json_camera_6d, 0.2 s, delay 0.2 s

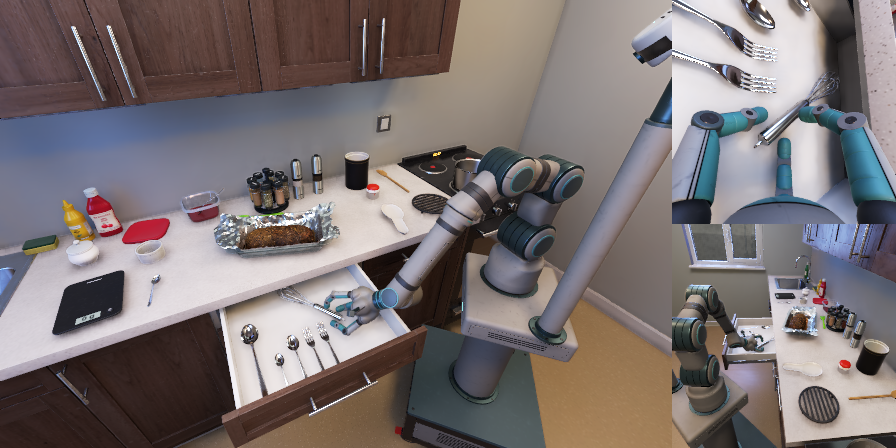R -6 307 1049, -76 36 54, -1 -84 54, 50, tips 0 -36 177, 29 17 179, -30 18 178. Camera 865, -2 -83 -55
{"arm": {"position": [-0.006, 0.307, 1.049], "rotation": [-0.651, -0.402, -0.643, -0.011, -0.843, 0.538], "gripper": 0.050, "thumb": [0.000, -0.036, 0.177], "index": [0.029, 0.017, 0.179], "middle": [-0.030, 0.018, 0.178]}}

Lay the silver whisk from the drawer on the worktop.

{"arm": {"position": [-0.010, 0.303, 1.049], "rotation": [-0.686, -0.368, -0.628, -0.138, -0.782, 0.608], "gripper": 0.069, "thumb": [0.000, -0.048, 0.179], "index": [0.034, 0.020, 0.179], "middle": [-0.037, 0.021, 0.178]}}
